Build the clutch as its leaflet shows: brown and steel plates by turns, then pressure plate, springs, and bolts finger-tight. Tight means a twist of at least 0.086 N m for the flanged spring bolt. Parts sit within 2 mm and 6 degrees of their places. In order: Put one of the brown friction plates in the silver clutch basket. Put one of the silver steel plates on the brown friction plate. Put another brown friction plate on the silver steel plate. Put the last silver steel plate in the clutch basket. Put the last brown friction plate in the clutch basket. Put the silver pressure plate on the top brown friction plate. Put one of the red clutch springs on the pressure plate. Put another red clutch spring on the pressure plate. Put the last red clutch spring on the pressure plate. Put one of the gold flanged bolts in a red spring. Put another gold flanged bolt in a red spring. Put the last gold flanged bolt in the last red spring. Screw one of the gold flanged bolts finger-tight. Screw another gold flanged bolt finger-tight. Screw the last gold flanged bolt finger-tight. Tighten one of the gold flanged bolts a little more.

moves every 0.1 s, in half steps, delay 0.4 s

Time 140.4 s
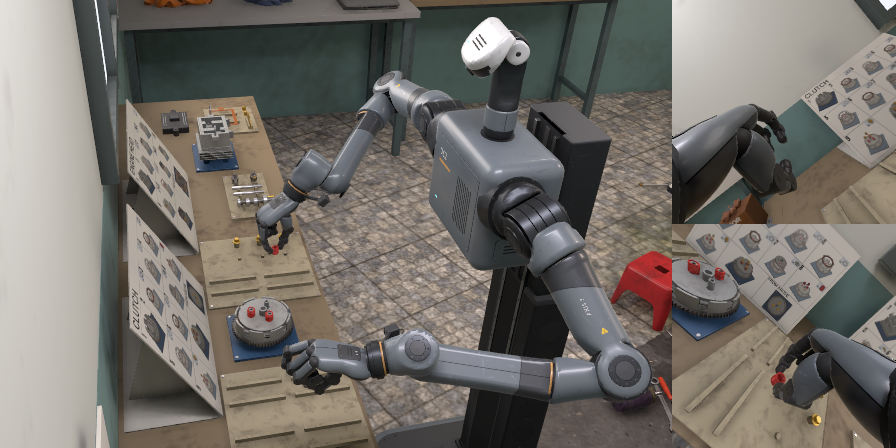C534 R470765626500600500406500467004t516532623i525560624m506545564r486542557e545697709 L490736485435576496575565504013t517474608i526433610m506456575r487460567e628723480

R498486389500538500500t503507499e424560368
R499494401500532500500
R500502418502522500500
R500508440502512500500
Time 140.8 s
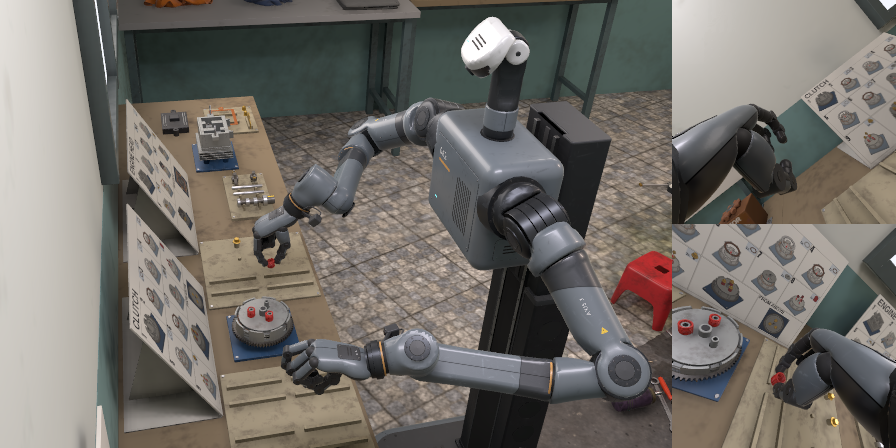C534 R469759602500600500400500499004t516532623i525560624m506545564r486542557e529721691 L490736485435576496576565504013t517474608i526433610m506456575r487460567e628723480

R500512460500506500500
R500510476
R501506488
R500502496
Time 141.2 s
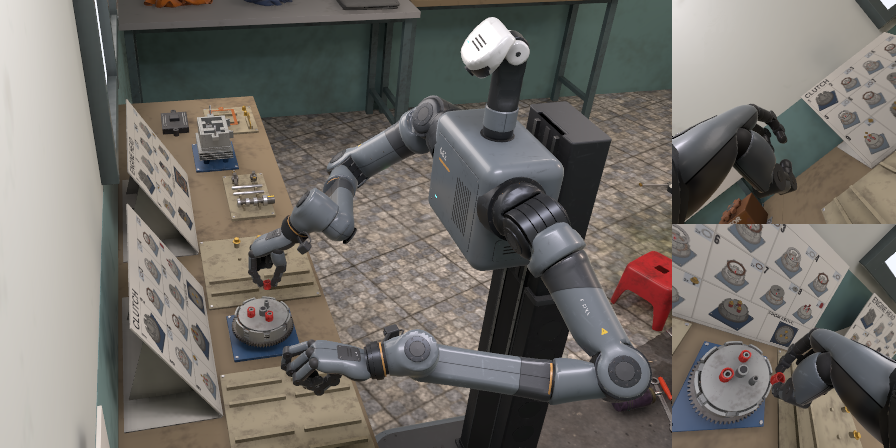C534 R469758581500600500402500520005t517531624i525560624m506545564r486542557e516731665 L490737485435576496576565504013t517474608i526433610m506456575r487460567e628723480

hold
R500500500
hold
hold
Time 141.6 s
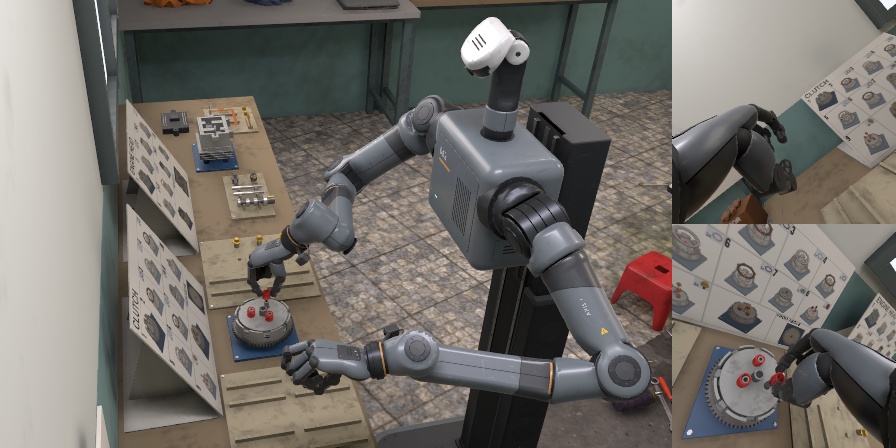C534 R469760577500600500402500521005t517531624i525560624m506545564r486542557e514733658 L490737485435576496576565504013t517474608i526433610m506456575r487460567e628723480

R500504500
R500508498
R502510498
R500508500
hold
R500502502
R500504502
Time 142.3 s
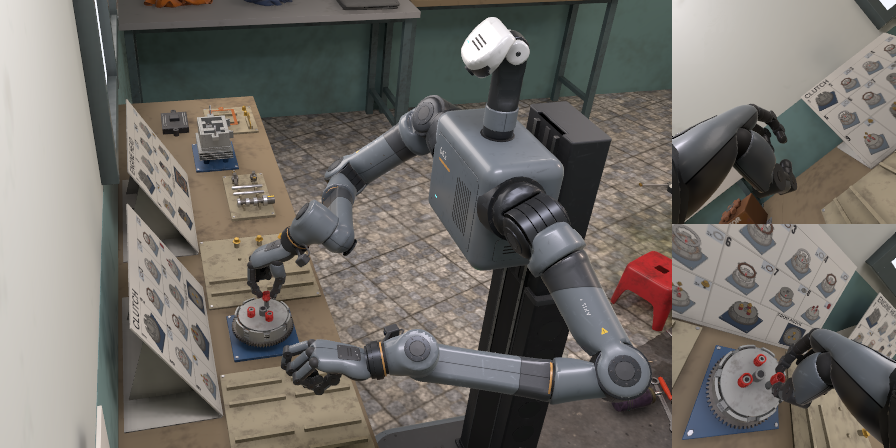C534 R469761576500600500402500521005t517531624i525560624m506545564r486542557e515733658 L490737485435576496576565504013t517474608i526433610m506456575r487460567e628723480

R500504500
R500506500
R500508500
R500508500
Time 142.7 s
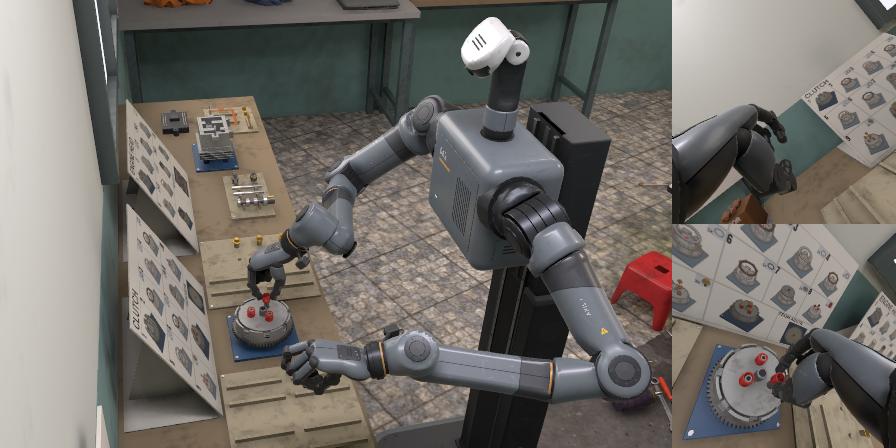C534 R469762576500600500402500521005t517531624i525560624m506545564r486542557e515733658 L490737485435576496576565504013t517474608i526433610m506456575r487460567e628723480

R500510500
R500510500
R500510500
R500510500e498498504
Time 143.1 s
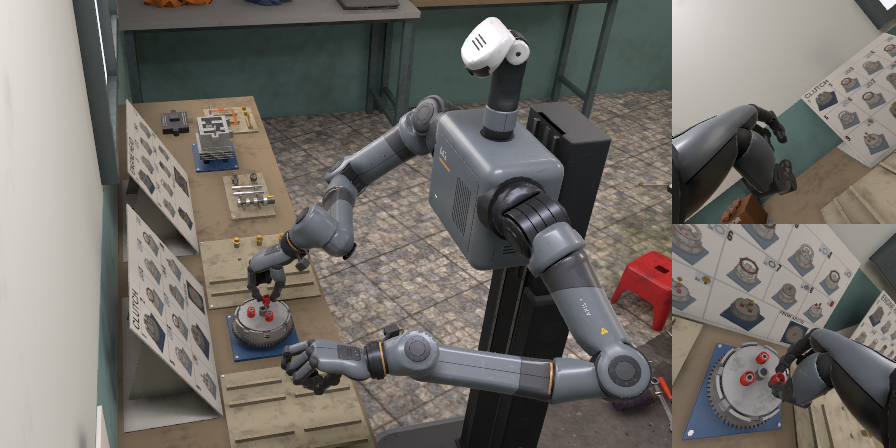C534 R469764576500600500402500521005t517531624i525560624m506545564r486542557e515734658 L490737485435576496576565504013t517474608i526433610m506456575r487460567e628723480

R500510500
R500506502
R500500500
hold
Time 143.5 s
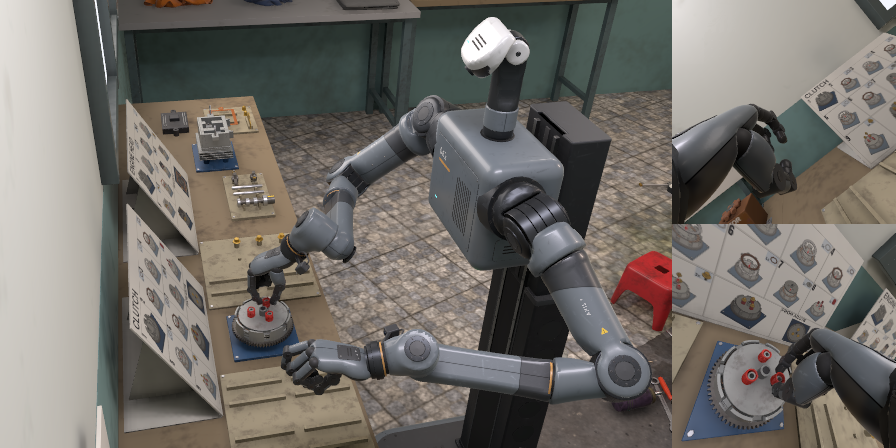C534 R469766576500600500402500521005t517531624i525560624m506545564r486542557e516734658 L490737485435576496576565504013t517474608i526433610m506456575r487460567e628723480

R500500500
hold
hold
hold
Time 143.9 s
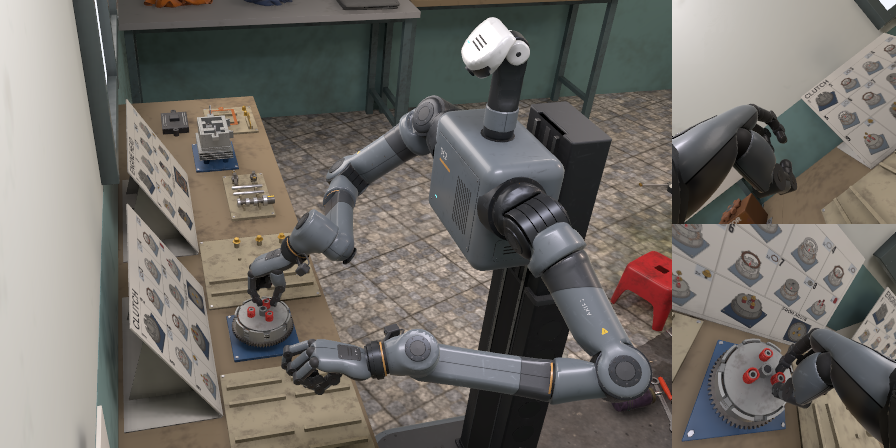C534 R469766576500600500402500521005t517531624i525560624m506545564r486542557e516734658 L490736485435576496575565504013t517474608i526433610m506456575r487460567e628723480

Rt501506499i500495499
R500500502t500502500i500499500
Rt500499500i500501500
Rt500498500
Rt500498500i500502500
Rt500497500i500502500
Rt500497500i500503500
Ri500503500m500499504r500499504
Rm500499507r500499505
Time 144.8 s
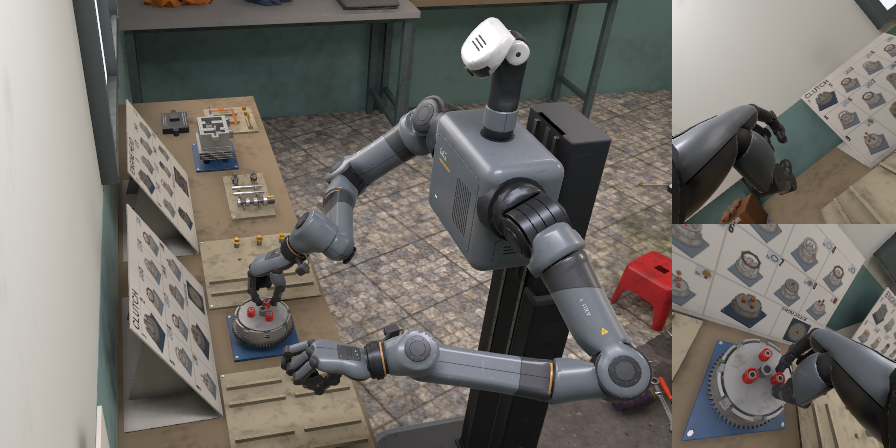C534 R469766576500600500402500521007t517530624i525561625m506545564r486542557e516734659 L490736485435576496575565504013t517474608i526433610m506456575r487460567e628723480

Rm500499507r500499505
Ri500501500m500500506r500499505
Rm500500504r500499505
R500496500
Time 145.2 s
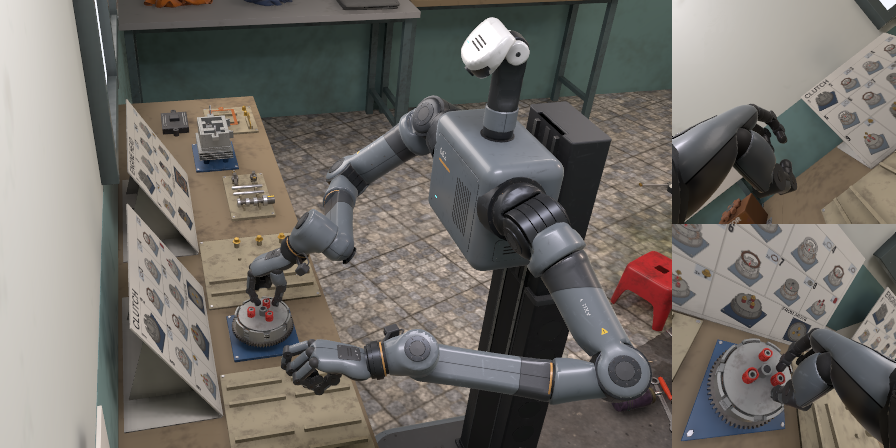C534 R469766577500600500402500521012t517527624i525565625m506544566r487542559e516734659 L490737485435576496575565504013t517474608i526433610m506456575r487460567e628723480

R500488500m500500502r500500502
R500478502
R497466510
R494460522504500502500t500497500i500503500
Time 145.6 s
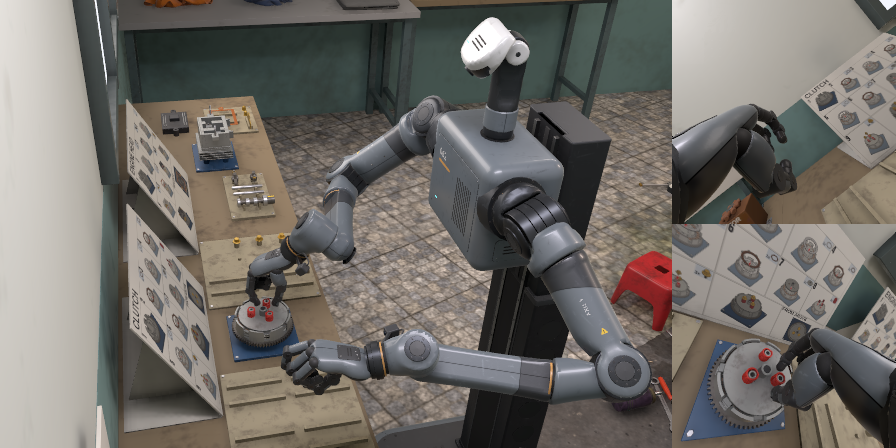C534 R469766577500600500402500521012t517526624i525566625m506543574r487540565e516734659 L490737485435576496576565504013t517474608i526433610m506456575r487460567e628723480

R488464543506498503500t500496500i500504500
R478474566508496503500
R472488588512494503500e510470569
R466500601514494505500e518464582
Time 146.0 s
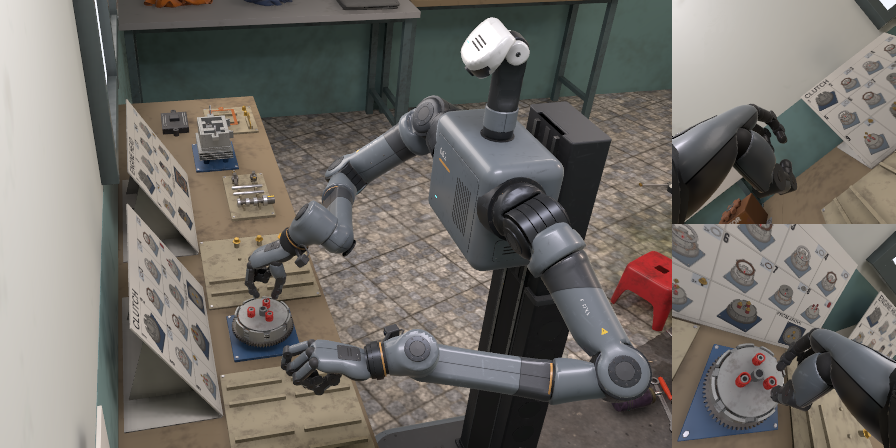C534 R468761578500600500402500521012t517526624i525566625m506543575r487540566e515733659 L490737485435576496576565504013t517474608i526433610m506456575r487460567e628723480

R464510609514494505500e530464585
R465516611516494505500e536460582
R465516613516492505500e541456578
R463518613516492505500e540452570
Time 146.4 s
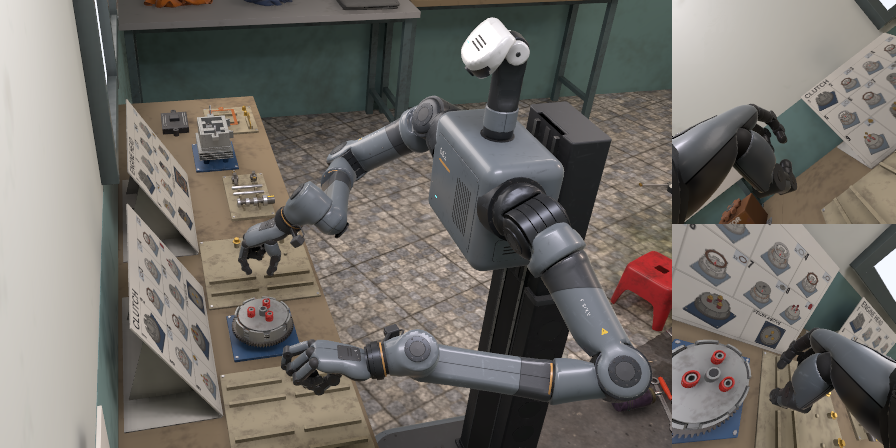C534 R463756594497600508402496518018t516523624i526570625m506543575r487540566e516729669 L490737485435576496575565504013t517474608i526433610m506456575r487460567e628723480

R463520613516494505500e540452562
R463520613516494505500e539450554
R466524603514494505500e534452543
R471526590512494505500
